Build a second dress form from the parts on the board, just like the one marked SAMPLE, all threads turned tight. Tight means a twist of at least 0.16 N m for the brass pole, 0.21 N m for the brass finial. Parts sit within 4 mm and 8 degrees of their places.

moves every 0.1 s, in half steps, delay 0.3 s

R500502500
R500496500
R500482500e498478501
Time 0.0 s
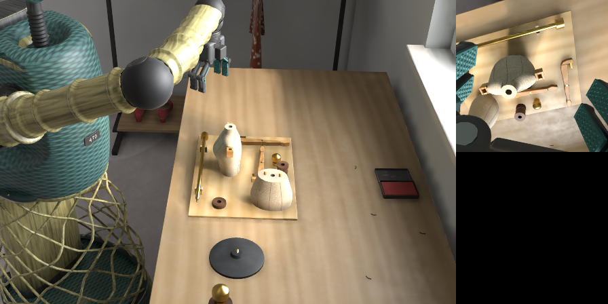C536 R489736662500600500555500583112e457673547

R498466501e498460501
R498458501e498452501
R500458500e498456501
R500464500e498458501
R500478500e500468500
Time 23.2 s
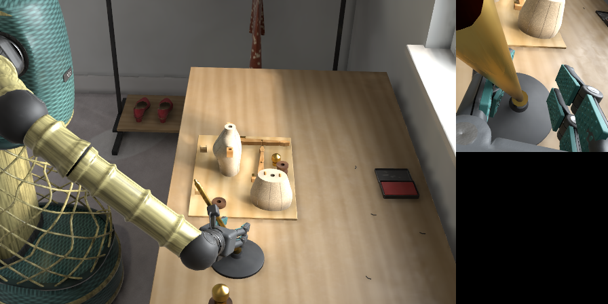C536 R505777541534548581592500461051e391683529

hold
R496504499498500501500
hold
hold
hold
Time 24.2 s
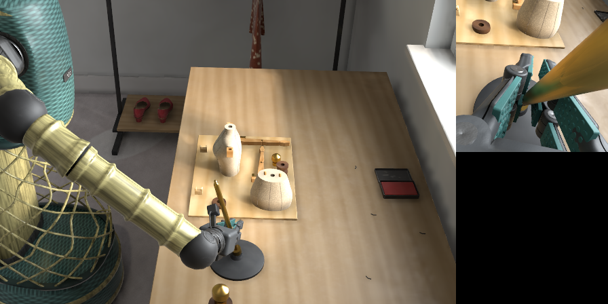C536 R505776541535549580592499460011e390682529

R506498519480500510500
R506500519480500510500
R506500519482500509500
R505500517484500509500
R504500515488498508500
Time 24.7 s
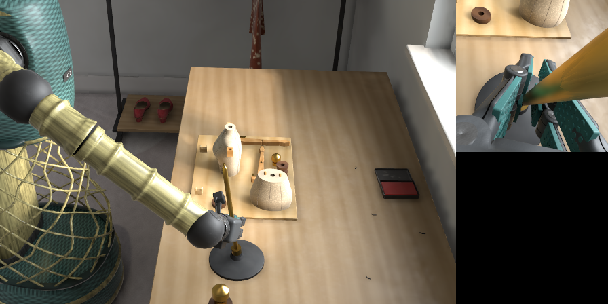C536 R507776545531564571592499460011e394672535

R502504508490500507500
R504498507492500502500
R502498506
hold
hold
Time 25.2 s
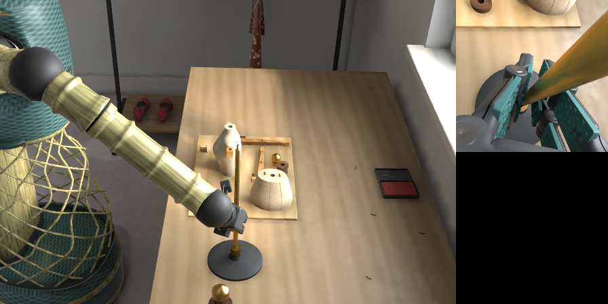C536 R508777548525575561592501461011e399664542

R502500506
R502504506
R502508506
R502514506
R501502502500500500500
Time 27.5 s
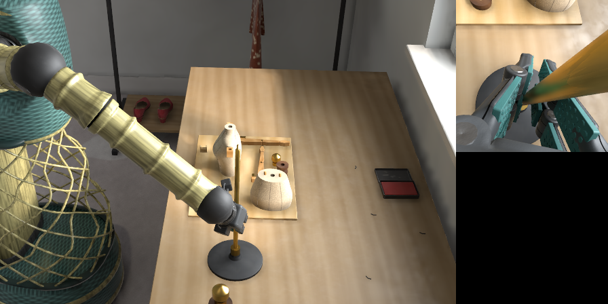C536 R508777548525577559592500461011e400663543

hold
hold
R501502502500500500539
hold
hold
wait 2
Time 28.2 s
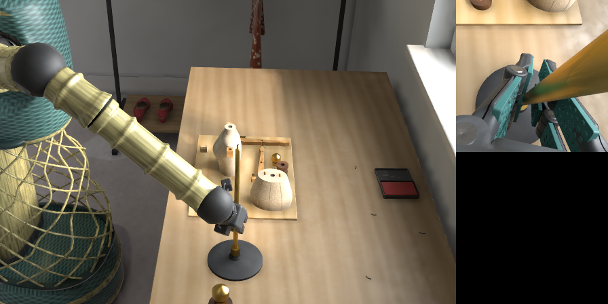C536 R508777548525577559592500461016e400663543

hold
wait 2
R493480490499498498500
R488456481501494498500
R489432484504482499500
R494418495506470498500
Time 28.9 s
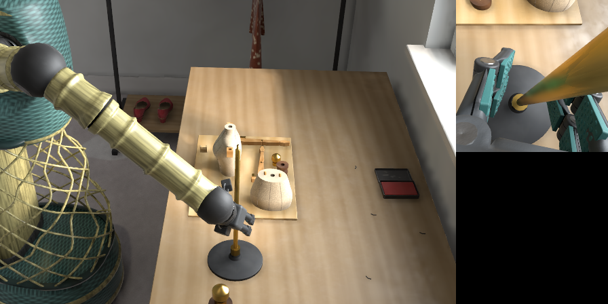C536 R508777548525576559592500461050e400663543

R501408504506460498500
R500404508508456500500
R498400509508454500500
R498402509508452500500
R499406511509450502500
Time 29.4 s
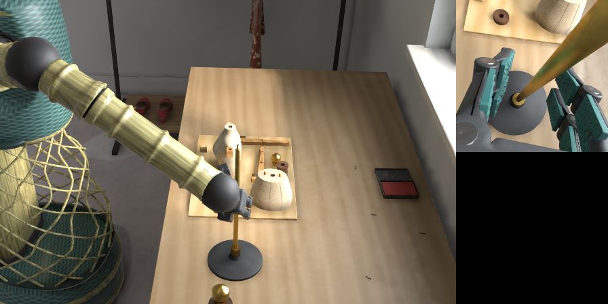C536 R506758545514574566598499480050e399659544

R498412509507444502500
R498440507498438501500
R497470503489430497500
R499488502485426492500
R499496502484426488500e539492547
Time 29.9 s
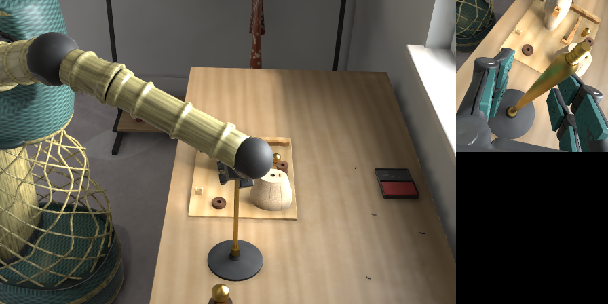C536 R506731547482569570597499526050e409660552

R498500501483428486500
R498500501485428486500
R500500500489428482500
R502498499490426480500
R499498498494426479500e469448507
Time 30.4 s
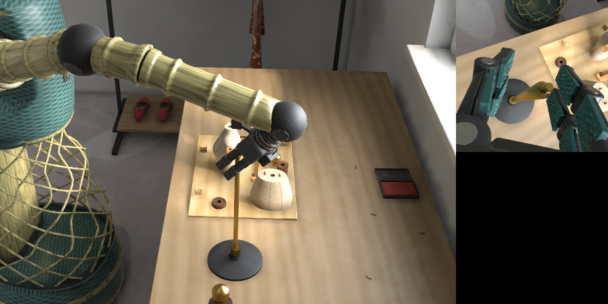C536 R505727546452579538560498580050e421660564

R499498498496428480500
R501498498500428479500
R502498499502428479500e444458479
R501498502506430477500
R500498500509430481500
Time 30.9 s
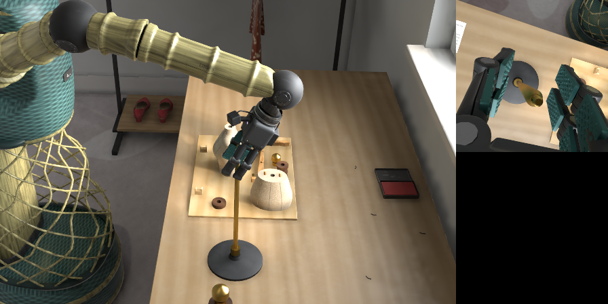C536 R505726546455589499496499600050e416648568

R502498499511428482500
R502498501514430483500e439502449
R502498501516430485500
R500498500518430489500
R501500502519430493500e460530447
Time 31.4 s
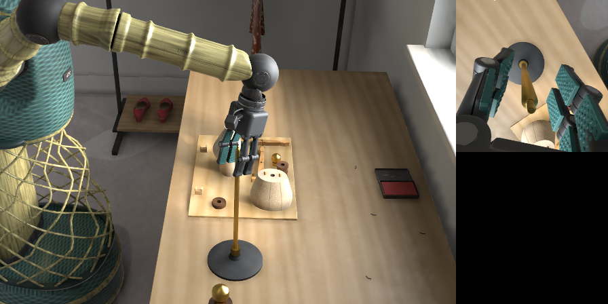C536 R506726545480597483434499575050e401640560

R501500504519432494500
R501500502517442495500
R498500501514456498500
R499500502506476500500
hold
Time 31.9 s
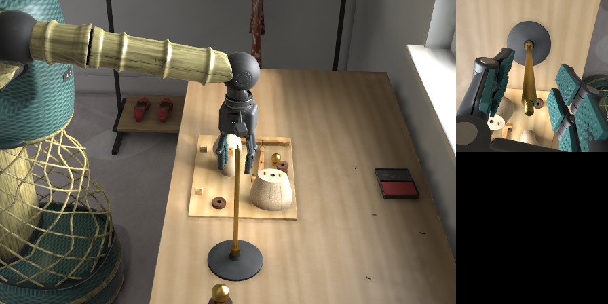C536 R507725546498600494402499517050e389647546

hold
hold
R502502499502500499460
R506502500502500499460
R504502501500500500460
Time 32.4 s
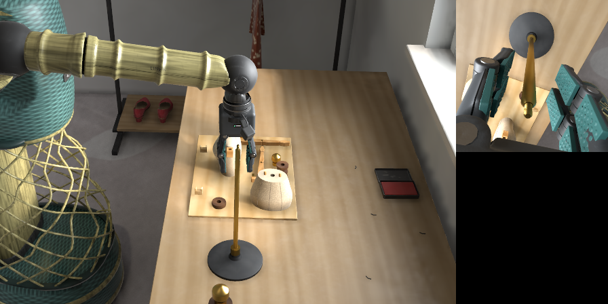C536 R507725546500600499400500497050e387650543

R501500502500500500474
hold
hold
hold
hold
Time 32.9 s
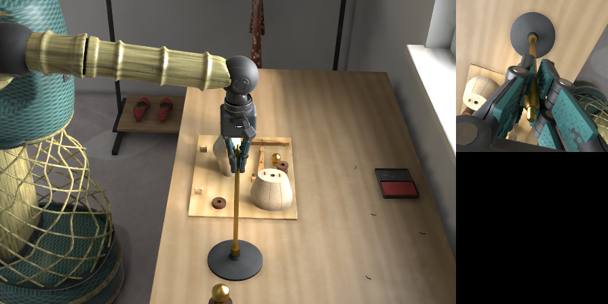C536 R507725545500600500400500497006e388651543

R499500502500544500500e500490506
R501500502500588500500
R501500502500604500500
R501500502500604500500e503468526
R501500502500604500500
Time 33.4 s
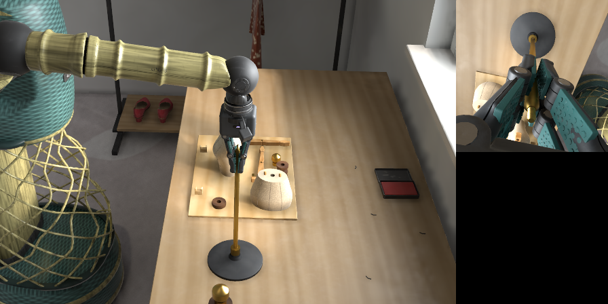C536 R507725545500600500402500519005e388650543

R501500502502606499500
R501500502500606500500e505466532
R501500502500604500500
R501500502500602500500
R501500504500604500500e508464543
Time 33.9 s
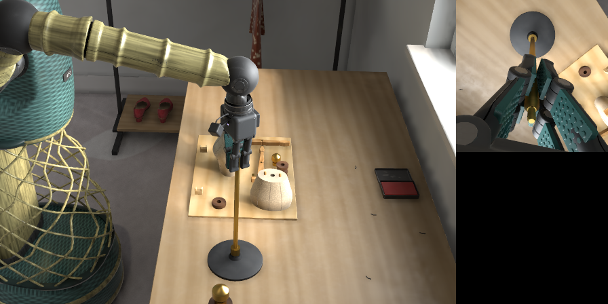C536 R507725545500600500463500593005e390641551

R501500502500606500500
R501500502500606500500
R501500502500604500500e514468548
R501500502500604500500
R501500502500602500500
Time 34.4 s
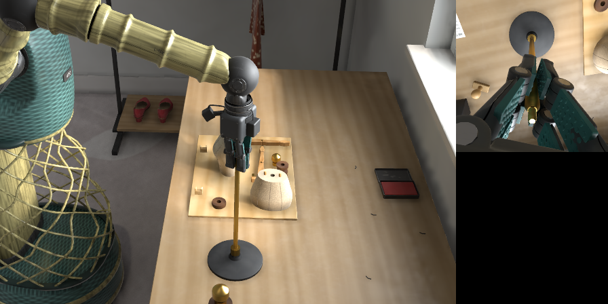C536 R507725545500600500558500582005e393633561

R501500504498604501500e521472558
R501502504498606501500
R501502502500604500500
R501502502500604500500e527480563
R501502504500604500500
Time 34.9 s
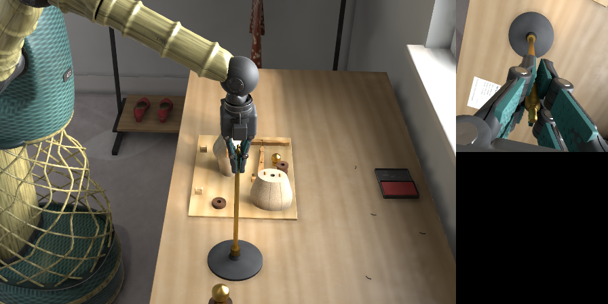C536 R507725545500600500600500496005e398625575

R501502502500604500500e529488563
R501502504500604500500
R501502504500604500500
R501502504500604500500e532500561
R501502504500604500500
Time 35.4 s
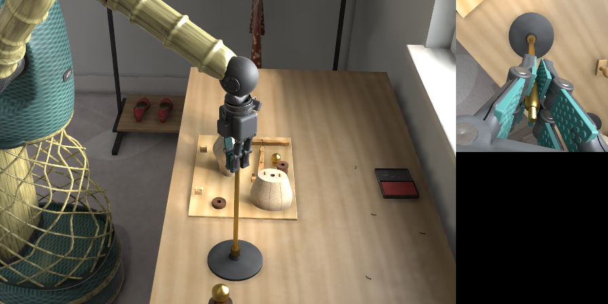C536 R507725545500600500551500414005e406621592

R501502502500596500500
R501502504500560500500
R501502504500520500500
hold
hold
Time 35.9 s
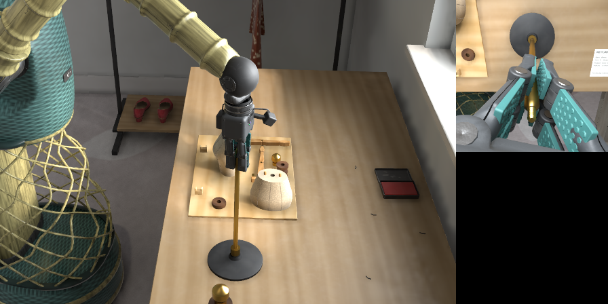C536 R507725545500600500462500408005e415622609

R501502502500498500520
hold
Re502498508
hold
R498502501500494500500
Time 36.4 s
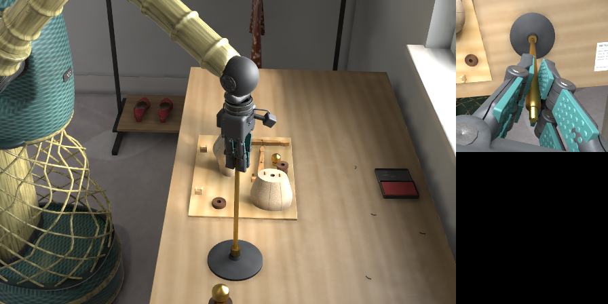C536 R507725546500600500458500409018e416622610

R498502501500462500500e494496495
R498502501500428500500
R500502500498410501500
R499500498498400501500e462492442
R500500500500396500500
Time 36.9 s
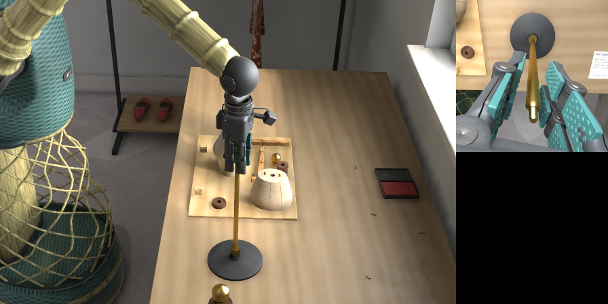C536 R507725545500600500477500403026e417622611

R500500500500394500500
R498502501500394500500
R499502502500394500500e464504433
R500500500500394500500
R500500500500394500500
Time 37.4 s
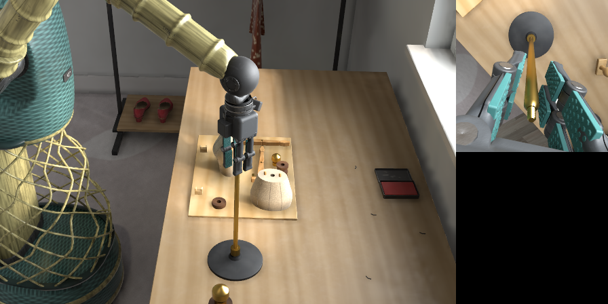C536 R507725545500600500567500426026e408621596

R501502502500396500500e467516437
R501500502500394500500
R498500501500394500500
R500502500500394500500e473524443
R501502502500394500500
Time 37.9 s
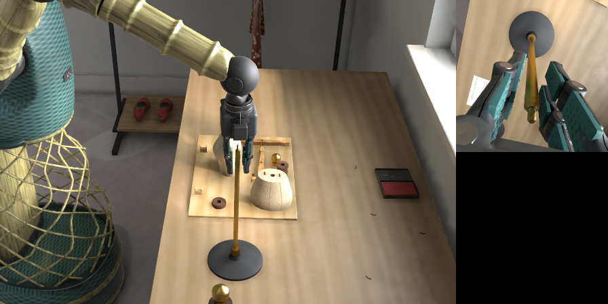C536 R507725545500600500598500518026e400624579

R500502500500394500500
R498502501498396501500e479530450
R499502502498394501500
R499502502500394500500
R501502502500394500500
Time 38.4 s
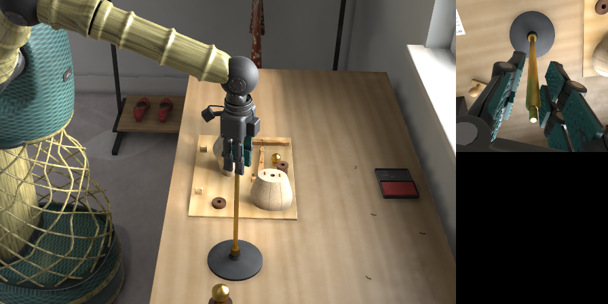C536 R507725545500600500537500593026e394631564

R501502502500394500500e487536462
R501502502500394500500
R500502500500394500500
R501500502500394500500e491530469
R499502502498394501500
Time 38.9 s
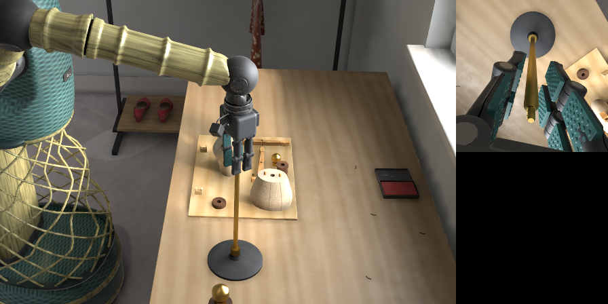C536 R507725545500600500441500581026e390640552

R498502501498394501500
R500502500500422500500e495524483
R501500502500466500500
hold
hold
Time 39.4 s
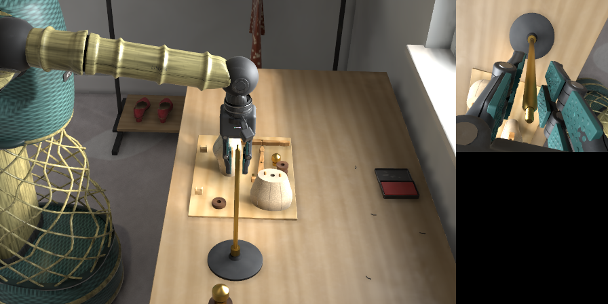C536 R507725545500600500400500496026e388649544

R501502502500500500474
R501502502
hold
hold
hold
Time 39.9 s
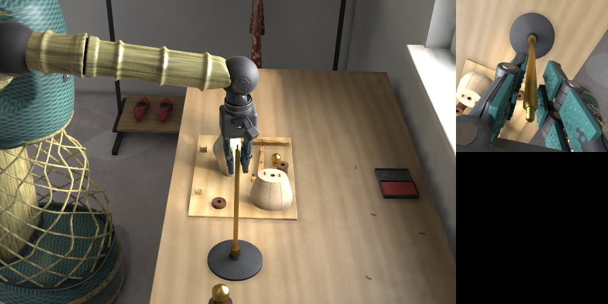C536 R507725545500600500401500487012e388650543

hold
R498500501500502500500
R498500501500530500500
R500500500500572500500
R500502500500598500500e500472521
R498502501500606500500
R498502501500608500500
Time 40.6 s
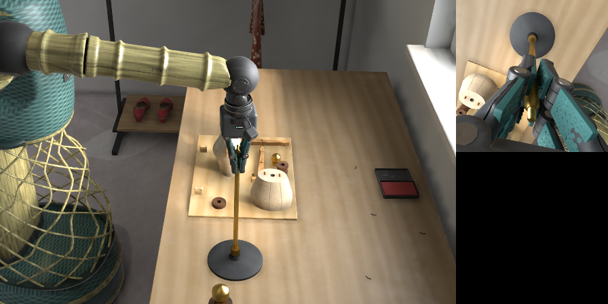C536 R507725545500600500400500497005e388650544

R500502500500608500500e505464532
R500502500500608500500
R500502500500608500500
R500502500500608500500e510464541
R501502502500606500500
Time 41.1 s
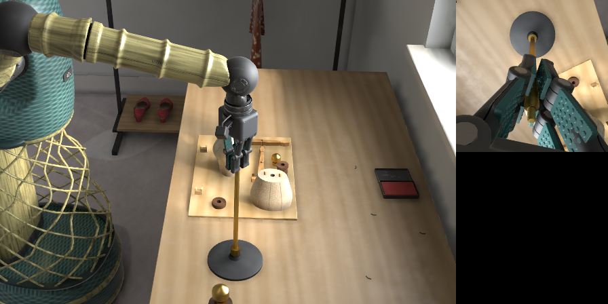C536 R507725545500600501441500581005e390642551

R498502501500608500500e511464547
R500502500500608500500
R500502500500608500500e517468551
R500502500500608500500
R500502500498606501500
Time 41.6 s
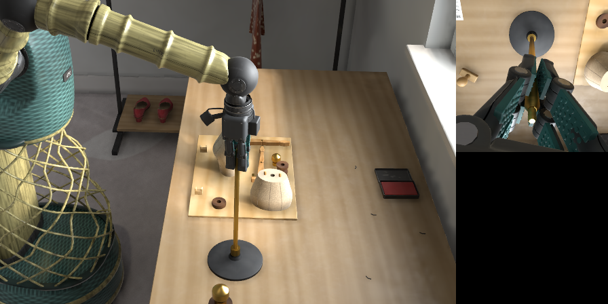C536 R507725545500600501539499592005e393632562

R501502502498606501500e524472560
R501502502498608501500
R500502500500608500500
R501502502501608502500
R501502502501606502500e531488564
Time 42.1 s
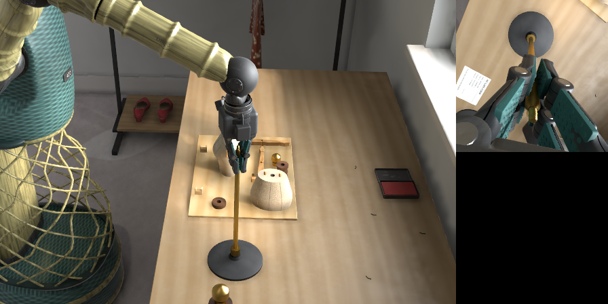C536 R507725545500600500599500515005e399625576

R500502500501606502500
R498502501500606500500
R501504502500608500500e531496564
R501504502500608500500
R500504500500606500500
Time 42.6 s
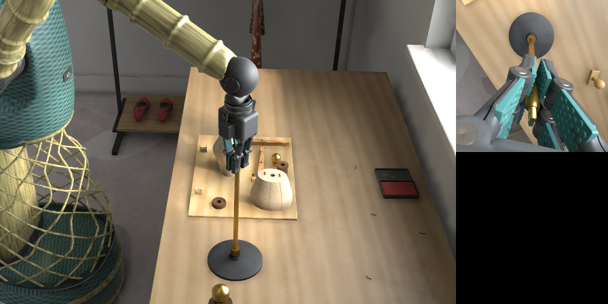C536 R507725545500600501565501424005e407621594

R501504502500606500500e532510561
R501504502500580500500
R501504502500534500500
hold
R498504501500500500500
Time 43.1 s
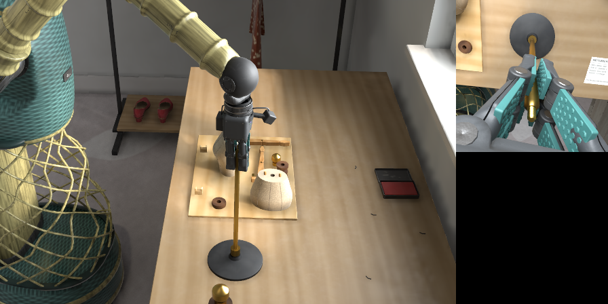C536 R507725545500600501469501405005e417622611

R500504500500500500520
hold
hold
R498502501
hold
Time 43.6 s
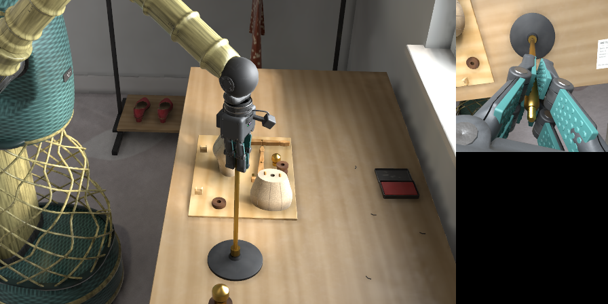C536 R507725545500600501454500411006e418623613

R499500502498472501500
R501502502498430501500
R500502500500404500500e465486444
R499500498500396500500
R500500500500396500500
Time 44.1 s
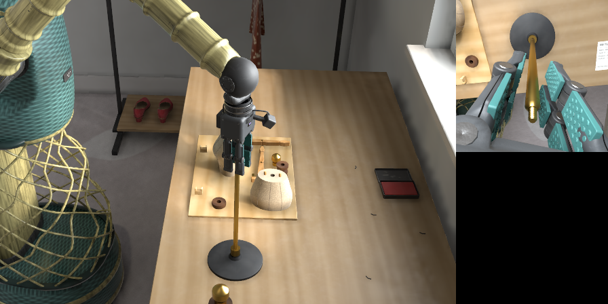C536 R507725545500600500462500408026e418623612

R501500502500396500500e463496438
R499500502500396500500
R498502501500398500500e465504435
R500502500500396500500
R500502500500396500500
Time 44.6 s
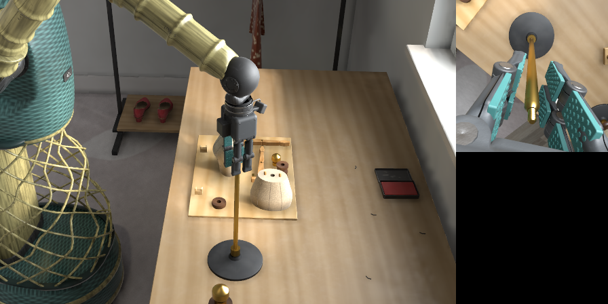C536 R507725545500600500554500416026e409621596

R501500502500398500500e468514441
R501500502500396500500
R500500500500396500500
R500502500500396500500e471524444
R499502502500396500500
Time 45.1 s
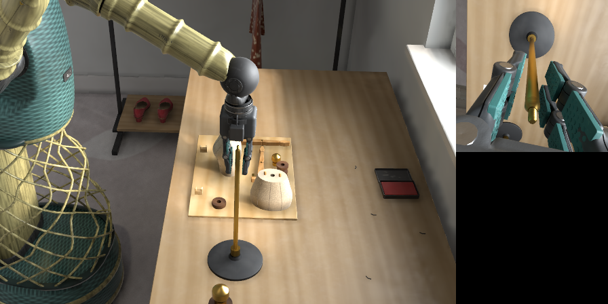C536 R507726545500600500600500498026e400624579

R498502501500398500500
R501502502499398498500e479528450
R501502502500396500500
R498502501498396501500
R500502500498396501500e484532459
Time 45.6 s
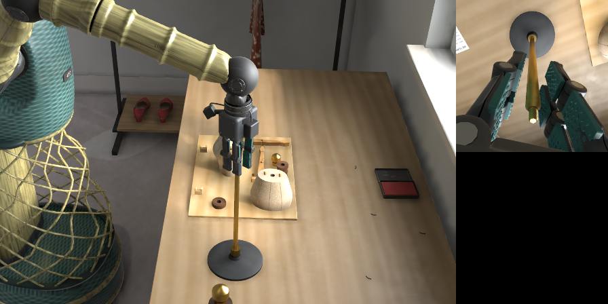C536 R507725545500600500556500583026e394630565

R501502502500396500500
R500502500500398500500
R499502502500396500500e489532468
R499500502500396500500
R499502502500396500500
